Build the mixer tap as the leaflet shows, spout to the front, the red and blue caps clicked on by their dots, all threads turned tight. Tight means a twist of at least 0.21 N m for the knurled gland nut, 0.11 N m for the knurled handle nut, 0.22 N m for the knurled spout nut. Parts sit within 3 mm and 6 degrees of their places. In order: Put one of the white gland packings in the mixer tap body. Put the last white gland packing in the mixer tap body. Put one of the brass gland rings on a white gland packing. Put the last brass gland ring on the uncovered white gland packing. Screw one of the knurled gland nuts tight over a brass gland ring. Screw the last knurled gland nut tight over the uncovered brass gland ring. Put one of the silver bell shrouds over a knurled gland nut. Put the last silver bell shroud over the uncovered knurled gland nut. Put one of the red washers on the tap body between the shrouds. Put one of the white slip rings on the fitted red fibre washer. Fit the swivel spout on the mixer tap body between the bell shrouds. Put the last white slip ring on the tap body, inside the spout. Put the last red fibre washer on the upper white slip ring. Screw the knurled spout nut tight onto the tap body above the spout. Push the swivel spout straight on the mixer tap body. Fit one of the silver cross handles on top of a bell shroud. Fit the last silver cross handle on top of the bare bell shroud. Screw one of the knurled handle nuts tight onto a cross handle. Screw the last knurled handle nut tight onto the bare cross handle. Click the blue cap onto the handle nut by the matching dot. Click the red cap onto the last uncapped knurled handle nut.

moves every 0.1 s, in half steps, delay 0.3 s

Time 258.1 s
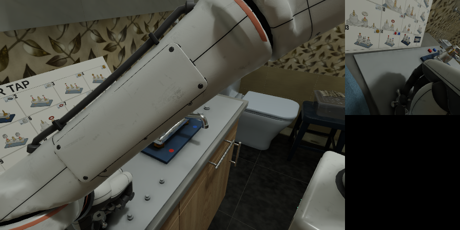C531 R456608316500600501505499600014t524541655i525590657m508562605r486557594l470556585e547490302

Rt500501499i500497498
Rt501505498i501495497m500500497r500500496l500500497
R503498501t501510497i501493496m501500495l501500496
Rr500500496
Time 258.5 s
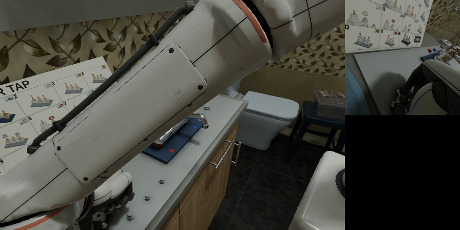C531 R456608315500600501505499600012t524541655i525586657m508562605r486557594l470556585e546490302

Rt501510497i501491496m500500495r500500496l501501496
Rm500500496r500500496
Rm500500496r500501496l500501497
R503490501m500500496r500501496l500501497
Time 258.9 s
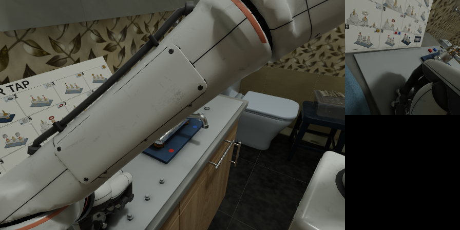C531 R456608315500600501505499600010t524543654i525586657m509562600r486557590l470556581e546490302

R504482503498498501500m500500496r500501496l500501497
R508472512500484500500m500500496r500501496l500501497
R516464523500470500500m500501496r499501497l500501497
R521458532500464500500
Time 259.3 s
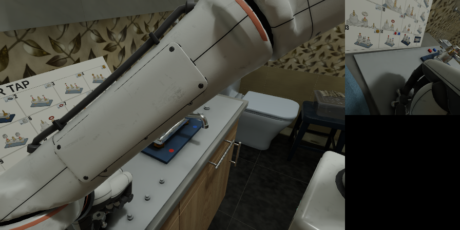C531 R456606316500600500504500600010t525543655i525586657m509562594r486558584l470558576e547488302

R521458536500464500500m500502498r499502498l500501498
R521462536501464502500
R522464538501466502500
R521464541500466500500
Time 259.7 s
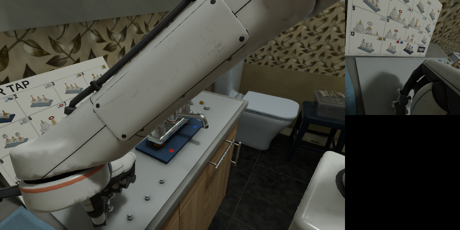C531 R460599322500600500479500598010t525543655i525586657m509563590r486559580l469559573e558478307

R520464544500464500500
R522466543501464502500
R524468542503464501500
R522470543503464501500
